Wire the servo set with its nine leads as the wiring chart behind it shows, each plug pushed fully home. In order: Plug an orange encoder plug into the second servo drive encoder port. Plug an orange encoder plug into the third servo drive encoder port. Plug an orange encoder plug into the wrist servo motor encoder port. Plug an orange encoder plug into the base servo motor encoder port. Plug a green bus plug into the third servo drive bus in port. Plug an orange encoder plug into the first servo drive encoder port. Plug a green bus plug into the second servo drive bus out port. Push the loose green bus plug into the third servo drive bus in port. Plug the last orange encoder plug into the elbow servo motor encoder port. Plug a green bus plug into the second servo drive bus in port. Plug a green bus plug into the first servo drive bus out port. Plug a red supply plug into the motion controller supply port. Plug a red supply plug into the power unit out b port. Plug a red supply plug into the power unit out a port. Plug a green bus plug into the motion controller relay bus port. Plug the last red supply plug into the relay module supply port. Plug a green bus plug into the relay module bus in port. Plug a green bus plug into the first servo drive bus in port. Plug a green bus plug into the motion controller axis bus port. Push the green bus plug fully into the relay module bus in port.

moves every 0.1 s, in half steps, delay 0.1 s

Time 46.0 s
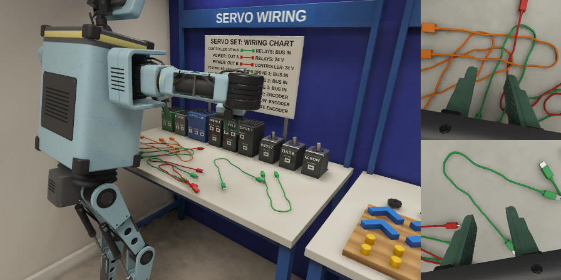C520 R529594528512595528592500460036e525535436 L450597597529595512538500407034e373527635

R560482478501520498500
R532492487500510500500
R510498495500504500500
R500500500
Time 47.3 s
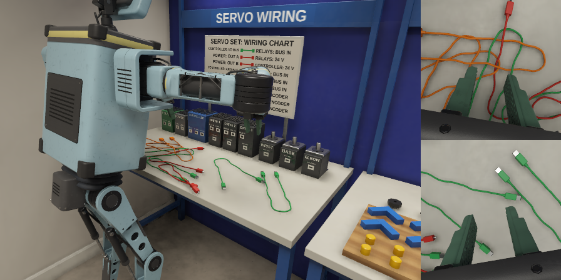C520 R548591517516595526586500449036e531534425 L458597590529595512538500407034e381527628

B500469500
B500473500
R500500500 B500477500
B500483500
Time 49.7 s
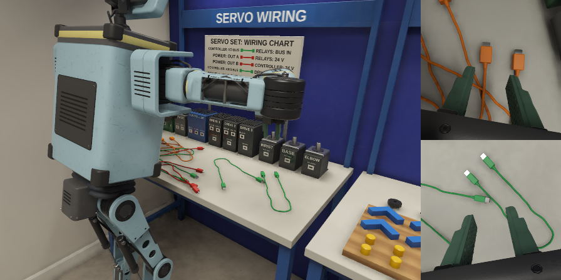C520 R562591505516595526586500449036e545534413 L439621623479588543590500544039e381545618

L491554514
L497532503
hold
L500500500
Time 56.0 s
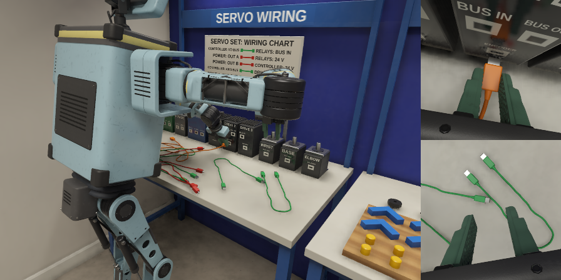C520 R562591505516595526586500449036e545534413 L524632592537582543577499436020e436555589

L509500511
L509502511
L511502516
L515502520502500501500
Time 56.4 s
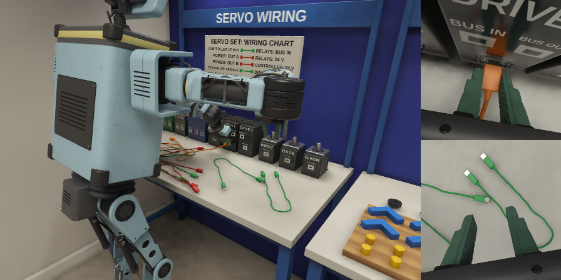C520 R562591505516595526586500449036e545534413 L526631593537582543577499436020e437555588

L515502520
hold
L504502508e501494503
L499502502
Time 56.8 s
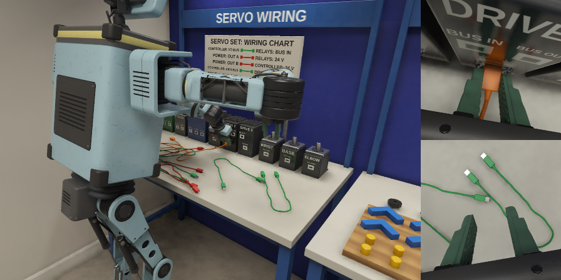C520 R562591504516595526586500449036e545534413 L527631594536583543577499436020e438556587

L497502501
hold
hold
hold
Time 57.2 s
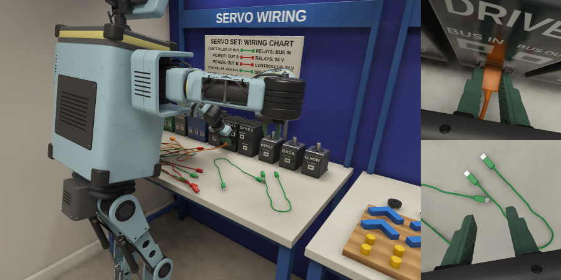C520 R562591505516595526586500449036e545534413 L527632594537582543577499436020e438555588

L498502499500500500514
L498502499500500500510
hold
L500498500
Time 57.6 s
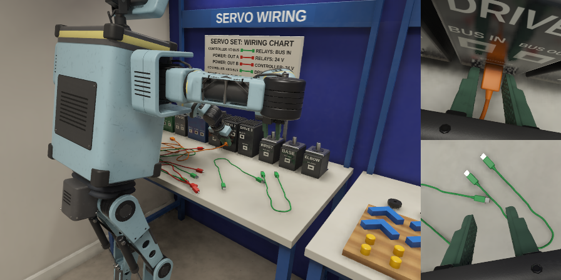C520 R562591505516595526586500449036e545534413 L526632594537582543577499436030e437555588

L501494498
L494476492
L483454480
L465438459e486454531
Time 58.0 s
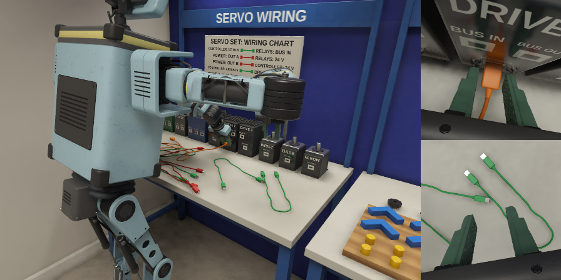C520 R562591505516595526586500449036e545534413 L526630593537582543577499436030e437554589

L449434437e484448530
L440432428e485452527
L440434428e487456519
L450446441e492466510
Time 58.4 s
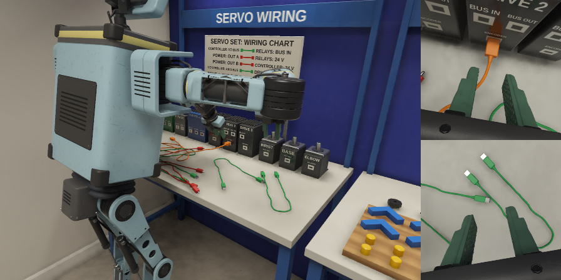C520 R562591505516595526586500449036e545534413 L516615581538582543576499435030e433543595

L464460457499498502500e497476503
L480482477e502490501
hold
hold
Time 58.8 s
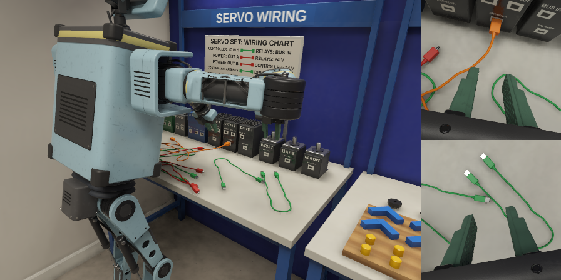C520 R562591505516595526586500449036e545534413 L508606572537582543577499436030e432538597

hold
hold
B500498500
B499495500
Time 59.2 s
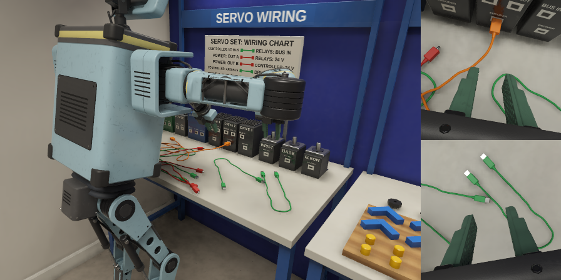C520 R562591505516595526586500449036e545534413 L508606572537582543577499436030e432538597

B499491500
B498488500
B498484500
B498481500
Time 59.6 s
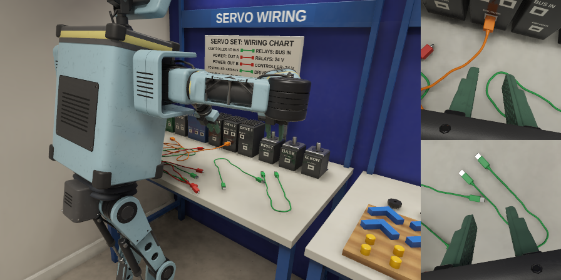C520 R565591502516595526586500449036e547534411 L511606568537582543577499436030e435538594

B497478500
B497476500
B497473500
B496470500
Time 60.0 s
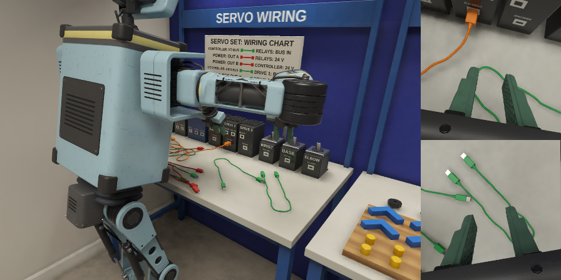C520 R572591494516595526586500449036e554534404 L518606561537582543577499436030e441538588

B496468500
B496467500
B495465500
B495464500
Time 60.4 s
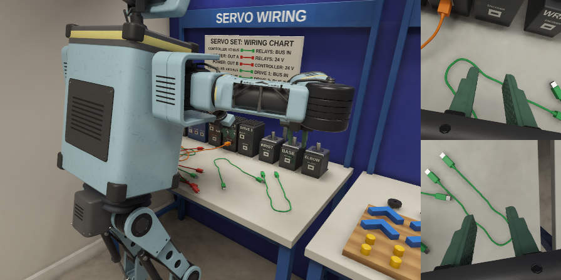C520 R582591484516595526586500449036e563534394 L528606551537582543577499436030e451538577

B495462500
B495462500
B495462500
B495462500
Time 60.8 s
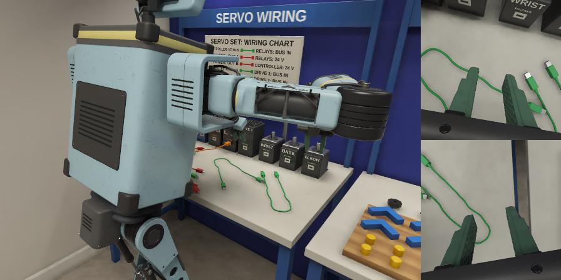C520 R594591471516595526586500449036e575534381 L539606538537582543577499436030e462538565

B495462500
B495463500
B495464499
B496465499
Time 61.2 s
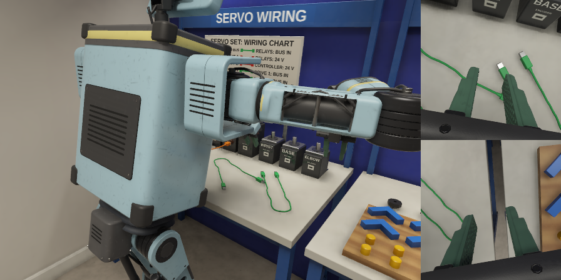C520 R605591459516595526586500449036e586534369 L551606526537582543577499436030e474538553

B496467500
B496469501
B496471500
B497473500
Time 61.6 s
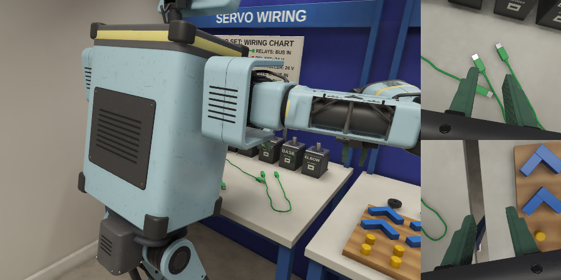C520 R615591449516595526586500449036e596534358 L561606516537582543577499436030e484538542

B497476500
B497479500
B498482500
B498486500
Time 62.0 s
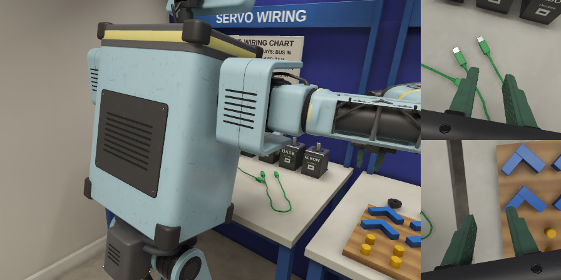C520 R622591441516595526586500449036e604534350 L568606508537582543577499436030e492538534

B498489500
B499492500
hold
B500499500
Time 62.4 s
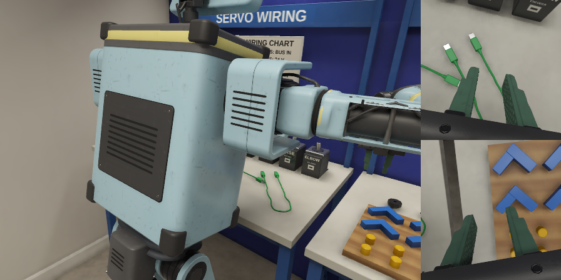C520 R625591438516595526586500449036e608534346 L571606505537582544577499436030e495538530

hold
hold
hold
hold
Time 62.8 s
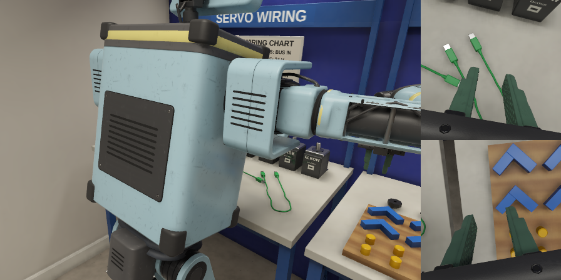C520 R625591438516595526586500449036e608534346 L571606505537582543577499436030e495538530

hold
hold
L470502515500490500509
L439504533500478500500
L420506543499472502500e457500534
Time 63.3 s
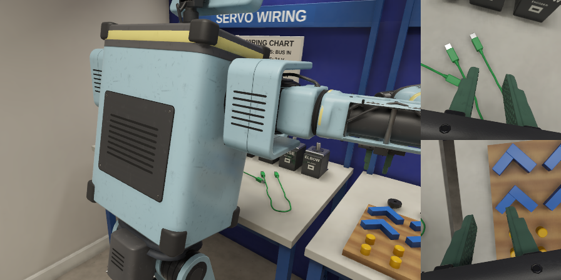C520 R625591438516595526586500449036e608534346 L568606506536582545579499438032e494538531

L412508549497468501500e452498537
L403508552498464499500e443502540
L393510557499462502500e434506541
L390508559499460502500e426504539
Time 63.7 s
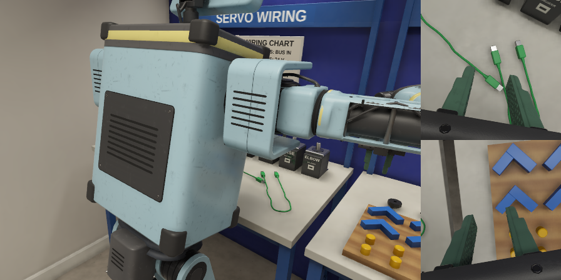C520 R625591438516595526586500449036e608534346 L549608516524583551591499459039e483538540

L388508558499460502500e421506535
L388508558499460502500e415504533
L388510558499460502500e413504528
L389510556497460501500e408502524
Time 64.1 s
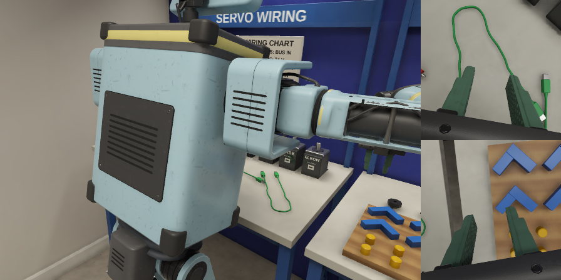C520 R625591438516595526586500449036e608534346 L525610529508583555599499487039e465539548

L391508555497460501500e403502519
L389508556500460500500e401500514
L389508556500460500500e397498506
L390510554497460501500e396498497
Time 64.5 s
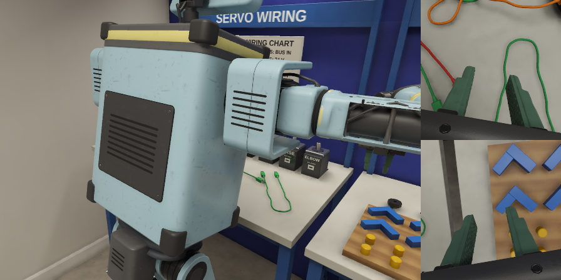C520 R625591438516595526586500449036e608534346 L500612542491584553598499518039e443540552

L391508555497460501500e396496489
L392508553500460500500e400496484
L390510552500460500500e402496478
L392508553498460499500e406494473
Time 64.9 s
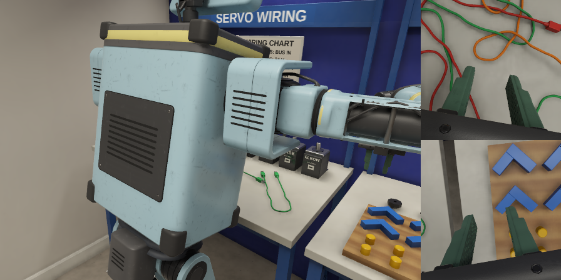C520 R625591438516595526586500449036e608534346 L476614554476585547588499547039e420539550

L392508553498460499500e411492469
L392508553500462500500
L391508555500462500500
L392510553500460500500
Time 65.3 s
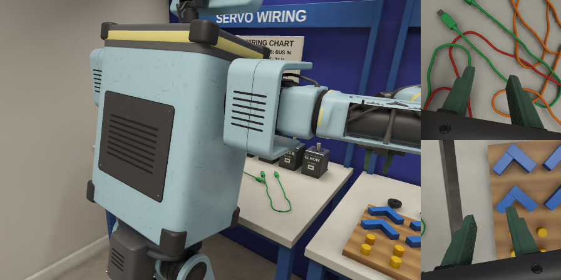C520 R625591438516595526586500449036e608534346 L452616566464586537570499571039e401538543

L392508553500460500500
L392508553500460500500
L392508553500460500500
L395508552501462498500
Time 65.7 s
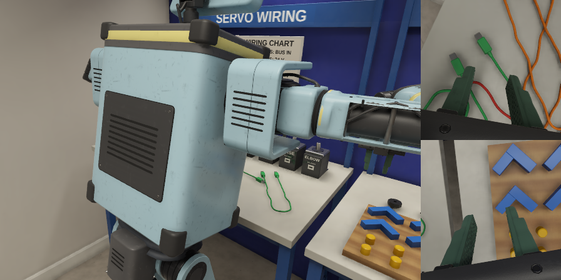C520 R625591438516595526586500449036e608534346 L427618578455586523545500589039e389538536

L395508552501462498500
L395508552500462500500
L397510550500462500500
L408526542501468498500e518502516
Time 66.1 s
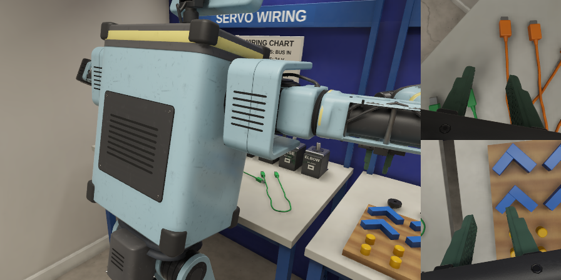C520 R625591438516595526586500449036e608534346 L404620590451587509517500599039e385538533

L428544533501476498500e525508519
L455550521502486501500e527514519
L480552504
L496530501
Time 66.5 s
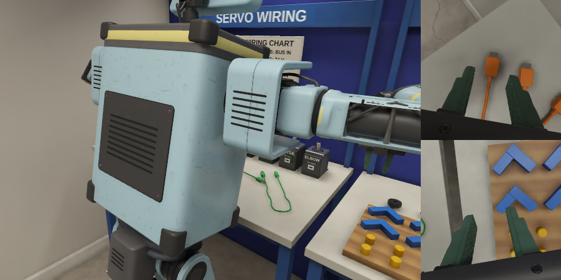C520 R625591438516595526586500449036e608534346 L388628597451587499498500600039e390540536

hold
hold
hold
L495518503500496500500
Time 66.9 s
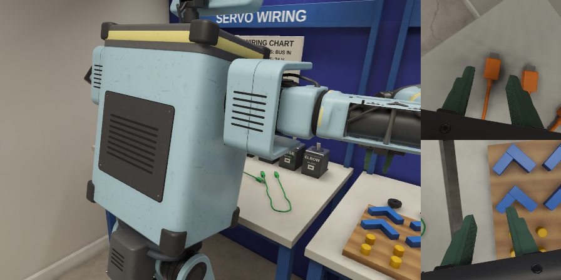C520 R625591438516595526586500449036e608534346 L387632597451587499498500600039e391541537

L488536504500494500500
L486540504500496500500
L489532501500498500500
L494520500
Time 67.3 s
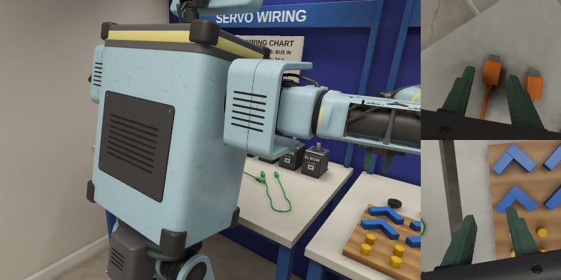C520 R625591438516595526586500449036e608534346 L385638597451587498495500600039e395544539

L498508499
L502502501
hold
hold
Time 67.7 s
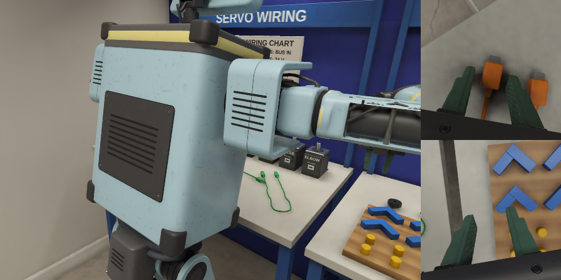C520 R625591438516595526586500449036e608534346 L384641597451587497494500600039e396546540

L500500500500500500461
hold
hold
hold
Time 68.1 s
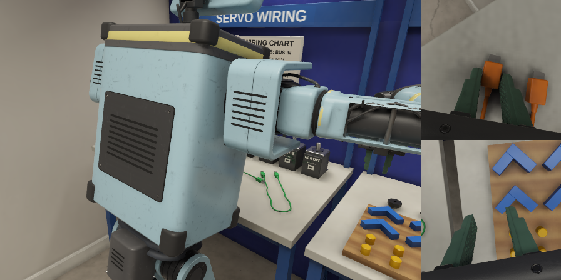C520 R625591438516595526586500449036e608534346 L385641597451587497494500600020e396546540

L500498500
L501480498
L503460499
L506448500
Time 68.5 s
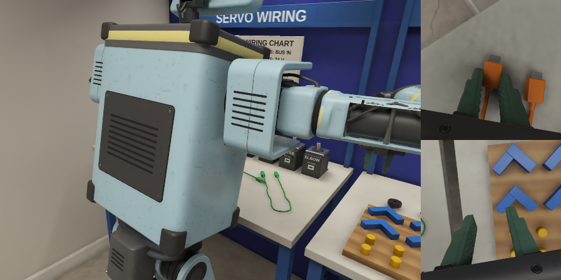C520 R625591438516595526586500449036e608534346 L385638597451587498494500600020e395545539

L510446501
L506466502
L502490501
L500500500
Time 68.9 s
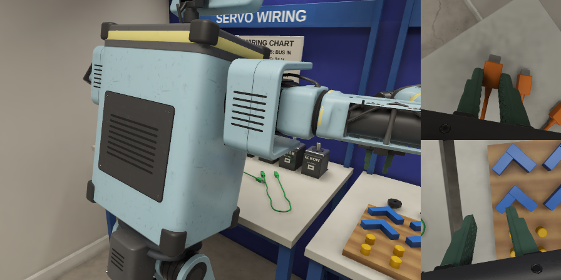C520 R625591438516595526586500449036e608534346 L386629597451587498494500600020e390541537

hold
L504498499500502500500
L526484498500510500500
L552468494500522500500
L579452490498534499500
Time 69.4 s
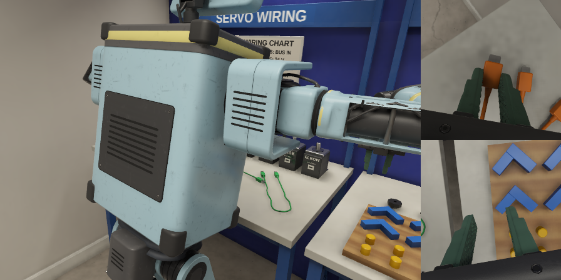C520 R625591438516595526586500449036e608534346 L388628597451587499498500600020e390540536

L597442488498542499500
L607438489500546500500
L607438489500546500500
L609436489500546500500e511482510
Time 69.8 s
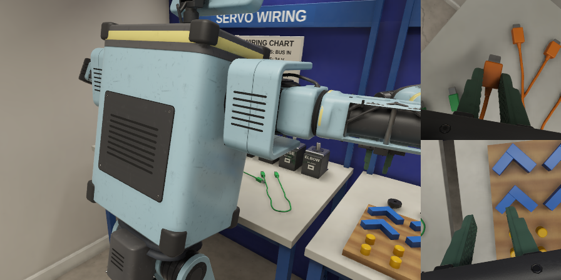C520 R625591438516595526586500449036e608534346 L408615595453587514528500596020e387537534

L609436488500546500500
L612438486500548500500
L613446484497548501500
L618458482500550500500
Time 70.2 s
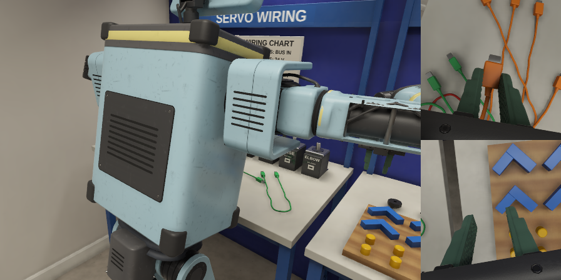C520 R625591438516595526586500449036e608534346 L432601592460587531560499580020e390534537

L621476477500554500500
L621502472500556500500
L624520467498556499500e558494529
L621532466501556498500e560496528
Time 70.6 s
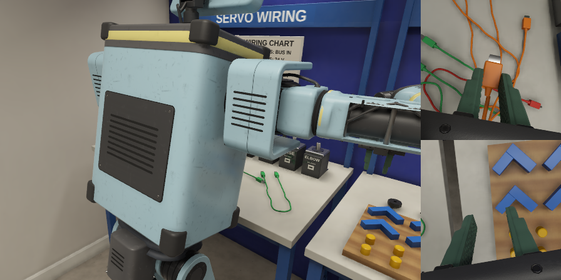C520 R625591438516595526586500449036e608534346 L459596587475586544587500549020e399532543

L619536463501556498500
L618542461498554499500
L620538462501554498500
L618540461501554498500e572512517
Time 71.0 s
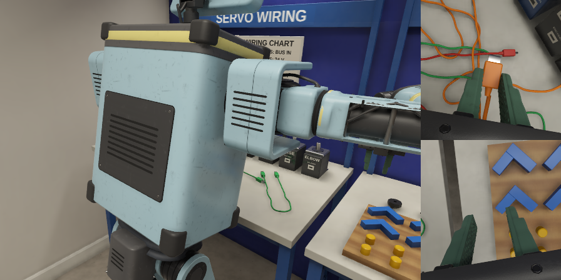C520 R625591438516595526586500449036e608534346 L486603579495586550600500509020e414533549

L618540461501556498500e575510514
L618538461499556497500e577514509
L618540461498554499500e578520505
L612542465501550498500e578522500
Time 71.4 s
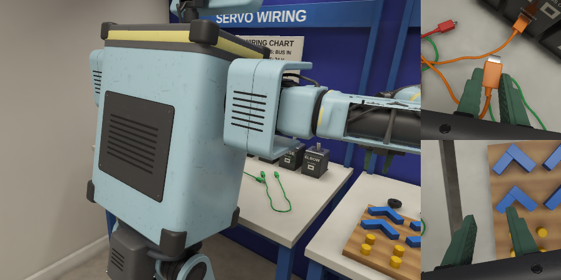C520 R625591438516595526586500449036e608534346 L512612570517586548595500468020e431536552

L605548476501544498500e575524497
L582550500501530498500
L558552521500516500500
L540548532
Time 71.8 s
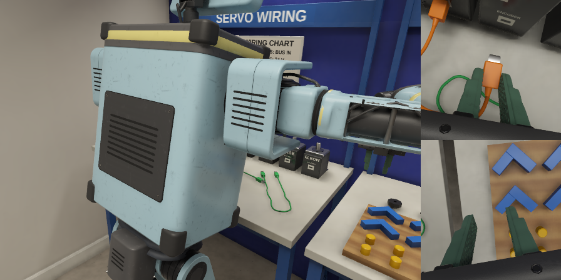C520 R625591438516595526586500449036e608534346 L535622565531586540580500440020e448542551

L525540532501502498500
L512524521
hold
hold
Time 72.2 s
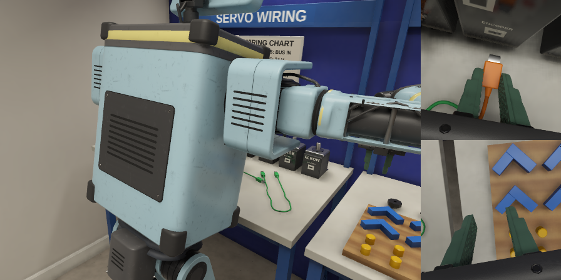C520 R625591438516595526586500449036e608534346 L541631570533586539577499437020e455547550

L497500501
hold
hold
L499500502
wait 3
L504502514499502502500
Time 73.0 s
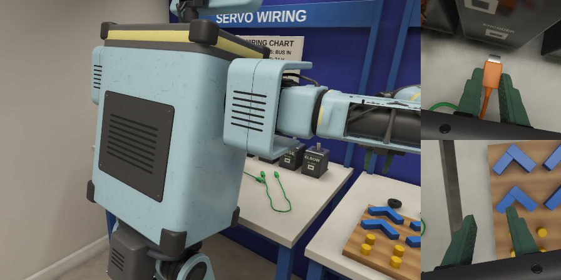C520 R625591438516595526586500449036e608534346 L541631571533586540578499437020e454547550

L507502523
L511502523
L513500519e515496499
L512500514e513496498
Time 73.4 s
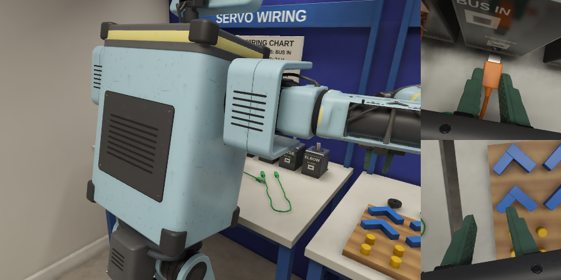C520 R625591438516595526586500449036e608534346 L543631575533586539577500436020e456548549

L511500512e511500497
L509498511
L507500511
L511502516
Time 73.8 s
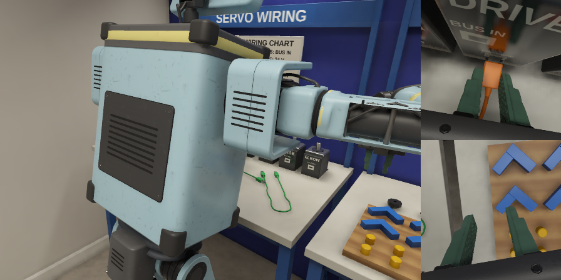C520 R625591438516595526586500449036e608534346 L545631577533586539577500436020e459547549

L514502521
L513502519
hold
L503502509
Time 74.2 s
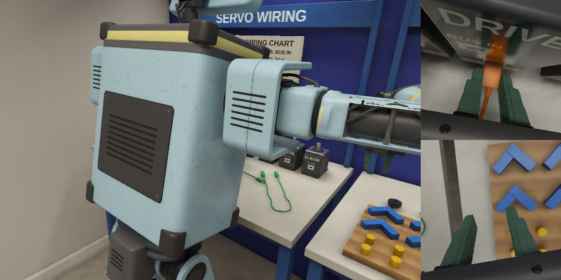C520 R625591437516595526586500449036e608534346 L546631578532587538577500436020e460548548

L497502501
L497500501501500498500
hold
hold
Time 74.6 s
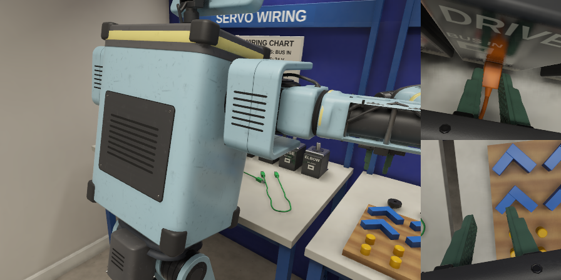C520 R625591438516595526586500449036e608534346 L546631578533586538577499436020e459548549

hold
L498500499502500501514
L498500499502500501510
hold
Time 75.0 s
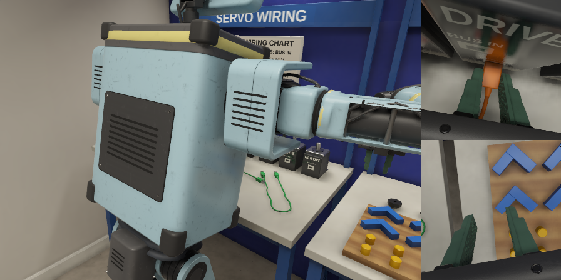C520 R625591438516595526586500449036e608534346 L546631578533586538577499436021e459548549

L500500500
L500498500
L494478492
L485452482
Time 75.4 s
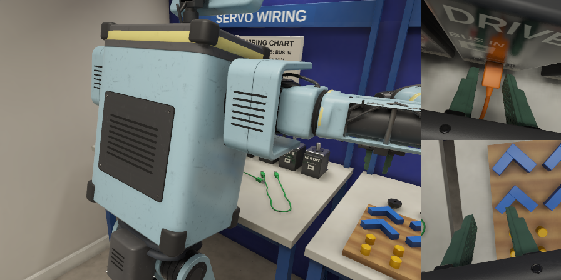C520 R625591438516595526586500449036e608534346 L545630578533586539577500436030e459548549

L467430466498498499500e456452513
L447426457498494499509e443448515
L418444481500478500500e429462512
L391474511499460502500e422482508
